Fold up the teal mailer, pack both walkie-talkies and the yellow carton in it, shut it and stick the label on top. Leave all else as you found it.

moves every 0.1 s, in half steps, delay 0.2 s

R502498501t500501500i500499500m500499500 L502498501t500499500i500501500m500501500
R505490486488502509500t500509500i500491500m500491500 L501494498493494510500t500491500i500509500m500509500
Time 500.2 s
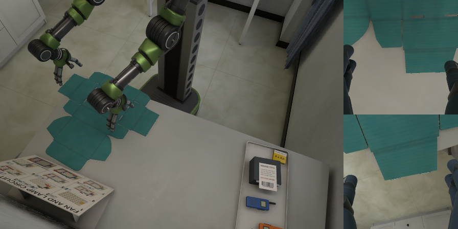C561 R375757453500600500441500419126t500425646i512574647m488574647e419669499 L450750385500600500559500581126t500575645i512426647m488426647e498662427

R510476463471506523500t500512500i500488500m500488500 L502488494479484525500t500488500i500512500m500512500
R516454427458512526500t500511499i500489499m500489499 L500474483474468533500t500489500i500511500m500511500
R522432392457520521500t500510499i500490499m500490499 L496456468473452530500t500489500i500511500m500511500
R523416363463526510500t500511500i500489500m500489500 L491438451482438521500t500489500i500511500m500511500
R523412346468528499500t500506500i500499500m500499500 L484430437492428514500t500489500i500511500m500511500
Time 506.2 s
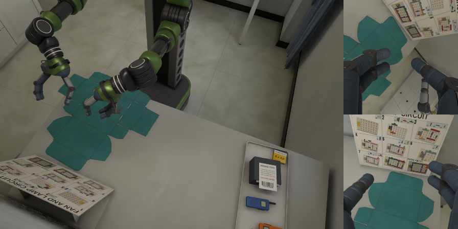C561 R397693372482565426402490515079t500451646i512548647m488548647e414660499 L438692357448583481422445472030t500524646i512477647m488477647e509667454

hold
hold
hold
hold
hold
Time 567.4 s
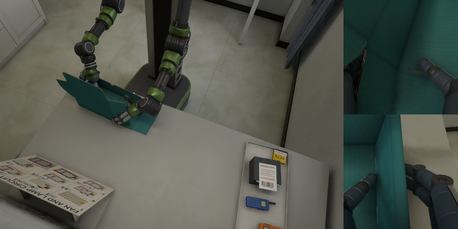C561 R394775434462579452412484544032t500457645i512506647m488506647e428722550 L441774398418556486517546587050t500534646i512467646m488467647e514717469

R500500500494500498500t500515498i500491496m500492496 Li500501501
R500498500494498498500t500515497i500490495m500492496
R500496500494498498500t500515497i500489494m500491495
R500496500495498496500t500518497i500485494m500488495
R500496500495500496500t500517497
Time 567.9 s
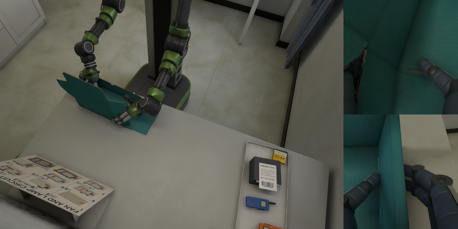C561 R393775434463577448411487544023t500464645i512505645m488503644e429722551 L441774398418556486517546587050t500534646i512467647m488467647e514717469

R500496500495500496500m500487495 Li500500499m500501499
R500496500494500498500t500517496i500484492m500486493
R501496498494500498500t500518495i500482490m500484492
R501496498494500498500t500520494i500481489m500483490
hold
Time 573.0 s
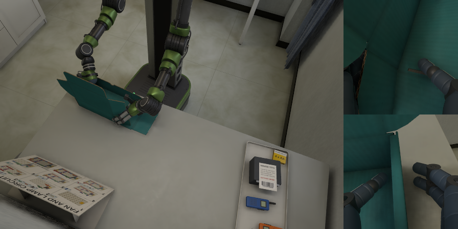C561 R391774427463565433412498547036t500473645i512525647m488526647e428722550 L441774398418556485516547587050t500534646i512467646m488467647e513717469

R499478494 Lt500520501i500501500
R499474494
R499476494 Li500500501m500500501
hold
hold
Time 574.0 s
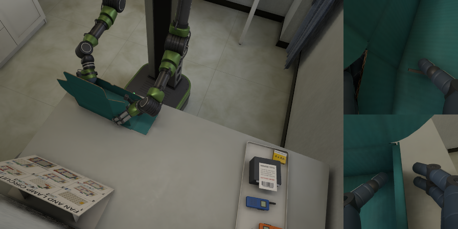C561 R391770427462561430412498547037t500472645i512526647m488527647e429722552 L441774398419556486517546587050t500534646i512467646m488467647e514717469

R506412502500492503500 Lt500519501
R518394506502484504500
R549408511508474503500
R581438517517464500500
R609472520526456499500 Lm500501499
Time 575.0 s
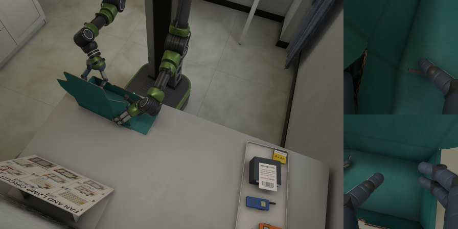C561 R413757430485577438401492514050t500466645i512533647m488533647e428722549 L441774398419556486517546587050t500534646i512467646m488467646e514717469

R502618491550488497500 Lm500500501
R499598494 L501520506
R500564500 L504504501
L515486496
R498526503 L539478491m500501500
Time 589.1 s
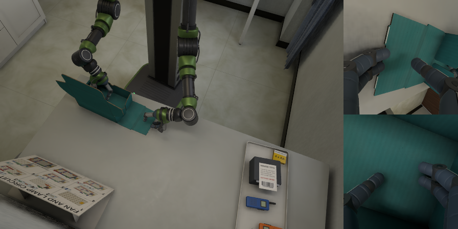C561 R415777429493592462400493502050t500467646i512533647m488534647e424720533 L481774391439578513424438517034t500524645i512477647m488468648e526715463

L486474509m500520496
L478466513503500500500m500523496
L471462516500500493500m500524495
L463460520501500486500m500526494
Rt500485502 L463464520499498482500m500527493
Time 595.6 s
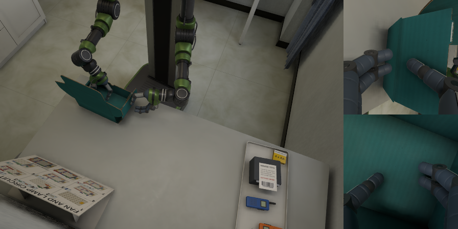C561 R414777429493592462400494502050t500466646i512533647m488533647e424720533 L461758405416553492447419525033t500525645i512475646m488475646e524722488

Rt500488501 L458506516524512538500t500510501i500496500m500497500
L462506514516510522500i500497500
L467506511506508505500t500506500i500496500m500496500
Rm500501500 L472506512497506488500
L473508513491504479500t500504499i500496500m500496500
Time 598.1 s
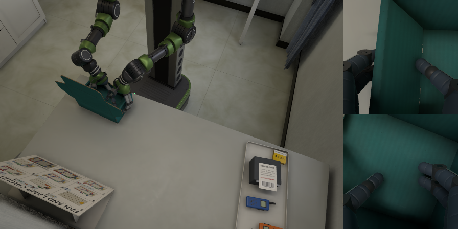C561 R414777429493592462400493502050t500466645i512533647m488533646e424720533 L443773411489582444412518543039t500529644i512472646m488473646e524722497

L505508494485502494500t500492499i500513498m500507499
L505508494488504499500t500491498i500514497m500508499
Rt500488502 L505506494492504504500t500491498i500515497m500508499
L505504494496504509500t500491497i500516496m500508498
Rt500488501 L506502495499502514500t500491498i500516496m500509498
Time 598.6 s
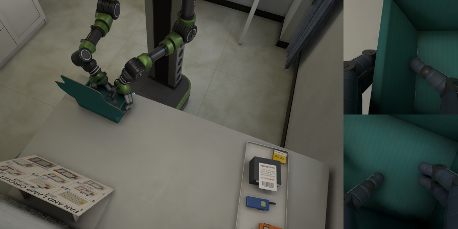C561 R414777429493592461400494502050t500466646i512533647m488533647e424720533 L444773410491576436413526542024t500521643i512478646m488481645e525722498

L506502495500502517500t500490497i500516495
L508502493502502521500t500488497i500516495m500509498
L508502493501502523500t500487496i500516495m500509498
L508502493501500518500t500486496i500516495m500509498
L505502494t500485495i500516495m500510497
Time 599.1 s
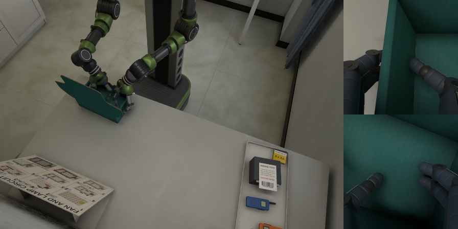C561 R414777429493592461400494502050t500466646i512533647m488533647e424720533 L445773409482575436411516544020t500521644i512482645m488484645e528722501

Rm500501500 L504502495501500506500t500483494i500516495m500510497
Rt500489501 Lt500482493i500516494m500510496
Lt500481493i500516494m500511497
Lt500481492i500517493m500512496
Lt500485494i500515494m500510497
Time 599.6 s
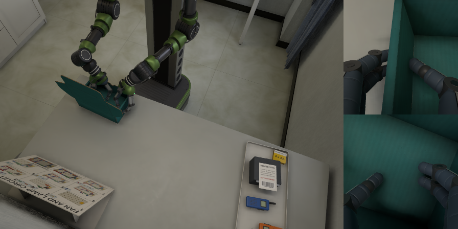C561 R414777429493592461400494503051t500465646i512533647m488533646e424720533 L446773409478574436411511544015t500518643i512485645m488487645e528722502

Lt500487495i500515494
Lt500487495i500516494m500511496
Lt500485494i500518493m500513495
hold
Lt500486494i500519492m500515494
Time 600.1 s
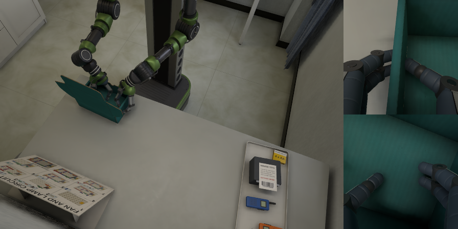C561 R414777429493592462400493502050t500466645i512533647m488533646e424720533 L446773408478574436411512543004t500511641i512489644m488490644e528722502

L494506501497500508500t500490496i500514495m500512496
Rm500500501 L493510500488500523500t500493498i500511496m500509497
L494520498483498530500t500495499i500510497m500508498
L497530498487498525500t500497499m500508497
L498534496492498514500t500499500i500512496
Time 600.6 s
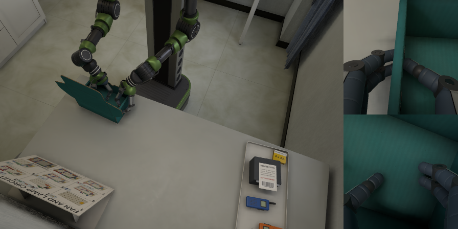C561 R414777429493592462400493503050t500466645i512533647m488533647e424720533 L446773408473569433410506543005t500510642i512488645m488489645e530722505

Lt500497498i500508497m500508497
L497530498t500497499m500507498
Lt500498499i500507498
Lt500499500i500504499m500504499
Rt500489502 L496526499495502504500t500499500i500501500m500501500
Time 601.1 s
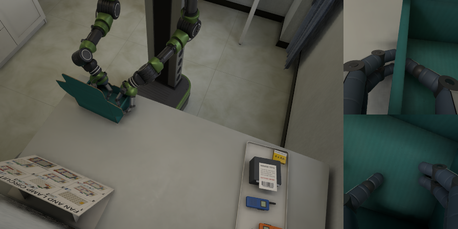C561 R414777429492592461400493503050t500466645i512533647m488533647e424719533 L446775408471566431409503541005t500511642i512488646m488488646e530721505

Lt500501500i500499500m500499500
Lt500503500i500498500m500498500
Rm500499500 Lt500504500i500497499m500497499
Lt500509501i500491500m500492500
Lt500510502i500488500m500488500
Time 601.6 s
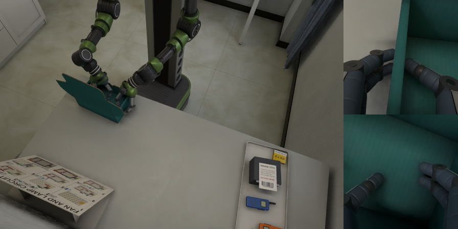C561 R414777429492592461400493503050t500466645i512533647m488533647e424720533 L446775408471568432409502541011t500513642i512485646m488485646e530722505

Rm500500499 Lt500510503i500491501m500491501
hold
Lt500504501
hold
Rm500500501 L500520497
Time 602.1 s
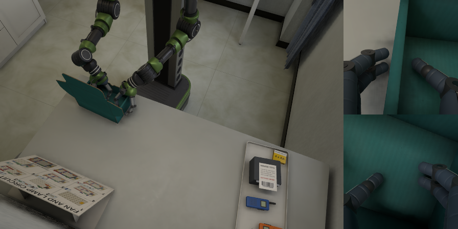C561 R414777429493592461400494503051t500465646i512533647m488533646e424720533 L446775408472568432409503541035t500526645i512475647m488475647e530722505

Rt500490502 L498510496490504507500t500501500
L496486492
L489474482487506511500
L480476460
L475490452488504509500
L483510463
L490526480496500502500
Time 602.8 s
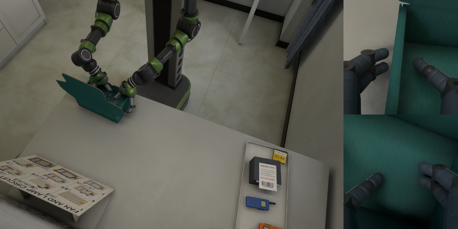C561 R414777429493592462400493503050t500466646i512533647m488533647e424720534 L443772404468563429409501543035t500527645i512475647m488475647e529722503

L496534492
L500536497
Rm500501500
hold
Rm500501499
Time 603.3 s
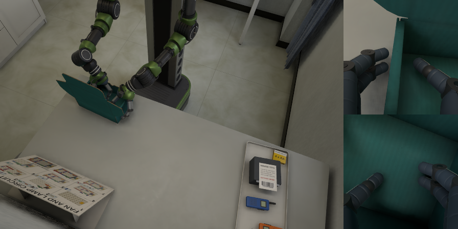C561 R414777429493592461400493503050t500466646i512533647m488533647e424719533 L442774402468563429409501542035t500527645i512475647m488475647e526722500

Rt500492501 L504506495
Rt500495501i500499500m500499500 L504472498
Rt500503499i500497499m500497500 L504458498
Rt500508499i500494499m500494500 L504458498
Rt500510498i500493499m500492499 L503474500
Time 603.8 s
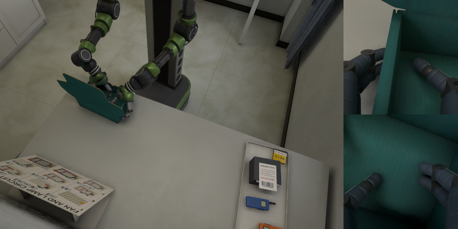C561 R414777429494592461400494503053t500463646i512533647m488533646e424720533 L442775402470563428409503541035t500527645i512475647m488475647e527722501

hold
Rt500507500i500498500m500492500
Rt500505500i500502500m500495500
Rt500503501i500503500m500496500
Rt500502501i500504501m500498500
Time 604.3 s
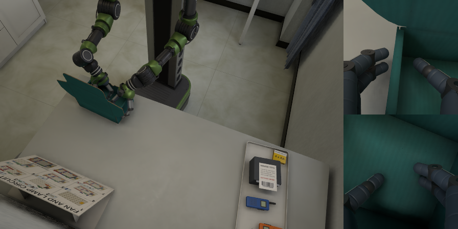C561 R415777429492592462400492503046t500467644i512526646m488533646e424720533 L443770401467562428409501542035t500527645i512475647m488475647e528722502

Rt500501501
Ri500503500 L497502500
Rt500500501i500502500m500499500 L494502501
Rm500499501
L497500500
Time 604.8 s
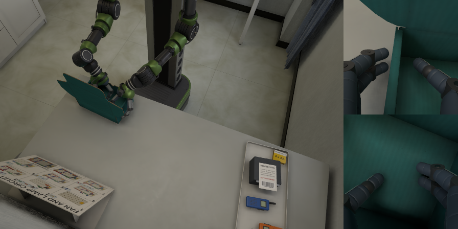C561 R415777429492592462400493502048t500466644i512531646m488532646e424720533 L442770401467562428409501542035t500527645i512475647m488475647e527722502

Rt500501501
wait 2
R499504504 L507480515
R503482502 L513458529
R505454504 L521440543
R505424506 L525428551
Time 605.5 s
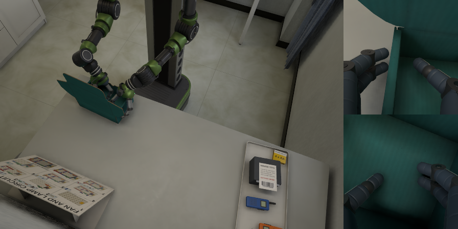C561 R415777429492592462400492503049t500466644i512531646m488532646e424720533 L442769402467562428409501542035t500527645i512475647m488475647e529722503

R506402509t500499501i500502500m500501500 L535414560496500499500
R507396515t500503501i500496501m500496500 L548402563492498497500t500504500i500495500m500495500
R512394531494500498500t500505500i500495500m500495500 L576404538492486494500t500512500i500487500m500487500
R509392551490500497500t500505500i500495500m500495500 L604414507492474491500t500519500i500481500m500481500
R481400570487508498500t500505500i500495500m500495500 L628428475493462490500
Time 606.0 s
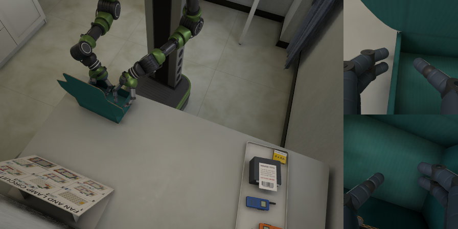C561 R416762430491592462400491503045t500468646i512530647m488530647e425720535 L448754412468561427409503542040t500529645i512472647m488472647e537720514

R442408579487518498500t500505500i500495500m500495500 L641436457494456488500
R403422578490528497500t500505500i500495500m500495500 L646442446495452486500
R378430575491536498500t500505500i500495500m500495500 L649446443495448486500
R368438569493540500500t500505500i500495500m500495500 L651448440495446486500
R364440571493544500500t500505500i500495500m500495500 L651448440494444488500
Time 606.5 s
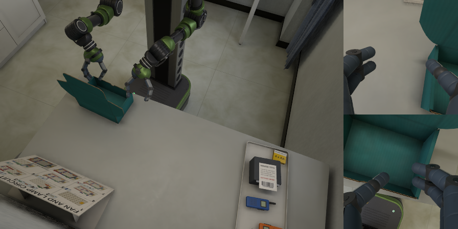C561 R408744442489589456401494513030t500476646i512523647m488523647e426722546 L473740407491559420402510519074t500546645i512455647m488455647e538718522

R363440568492544501500t500505500i500495500m500495500 L652448438494442488500
R364440571492546501500t500505500i500495500m500495500 L652446438493442490500
R362442570493546502500t500505500i500495500m500495500 L652446438494440491500
R362442570493546502500t500505500i500495500m500495500 L652448438493440492500
R362440570492544504500t500505500i500495500m500495500 L652448438492440494500
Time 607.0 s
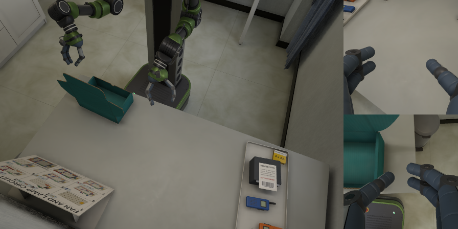C561 R381733456477587456408496540015t500484646i512516647m488515647e425722548 L502730395524556421403518483075t500547645i512455647m488455647e532719520

R362440570492544504500t500505500i500495500m500495500 L652448438492440494500
R362440570492542504500t500505500i500495500m500495500 L652448438491440496500
R362440570492542504500t500505500i500495500m500494500 L652446438491438496500
R362440570492540504500t500501500i500499500m500499500 L652446435490440497500
R370442566492538504500t500507497i500494498m500494498 L645450438491442496500
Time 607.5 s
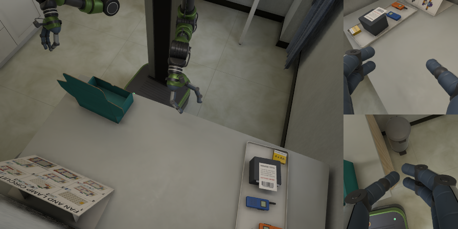C561 R354721469464584460424498565000t500491646i512508647m488508647e418721546 L532721383555551434418519447075t500547645i512455647m488455647e526722507

R403458551493528502500t500516492i500487494m500488494 L609462453492458497500
R443474530t500523486i500481490m500482490
R478488513499508502500t500519489i500484492m500484492 L530488490
Rt500511494i500490495m500490495
Rt500504498i500496498m500496498
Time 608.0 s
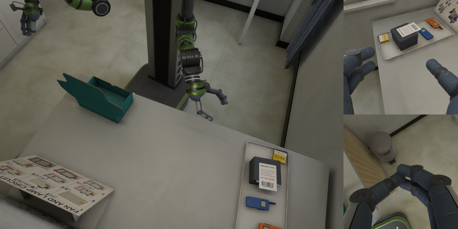C561 R334713478455582464438500578000t500499642i512503645m488503645e409719544 L554713374573547450437517424075t500547645i512455647m488455647e525722492

Rt500498501i500501501m500501501
R502500501t500497501i500502501m500502501 L500500500
hold
R502500504 L502500501
hold
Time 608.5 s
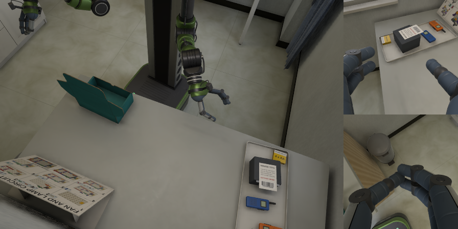C561 R334713479454582465439499579000t500496644i512504646m488505646e409719544 L555713374573547451438517424075t500547645i512455647m488455647e525722492

hold
R503498502
hold
Rm500499500
L502498501
hold
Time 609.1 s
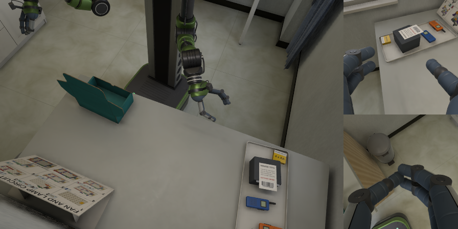C561 R334713479454582465438499579000t500496644i512505646m488504646e409719544 L555713374573547451438517424075t500547645i512455647m488455647e525722492

Ri500499500 B500502499
B501510497
Rt500501500 B502520495
B502532492
B503542489
B504551486
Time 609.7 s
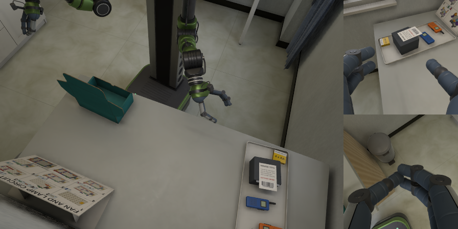C561 R338713477454582466440500580000t500496644i512504646m488504646e415719541 L557712369573546450437517424075t500547645i512455647m488455647e530722487

Ri500499499m500499499 B505558484
B505563483
B506567481
B507569481
B507570481
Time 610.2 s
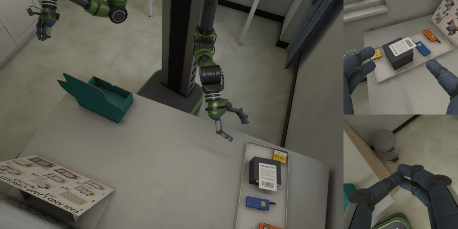C561 R360713468452582468444499583000t500496644i512504646m488504646e440719527 L573712347570547446433517428075t500547645i512455647m488455647e551722467

B506569481
B505566482
B505561483
B505554485
B504546487
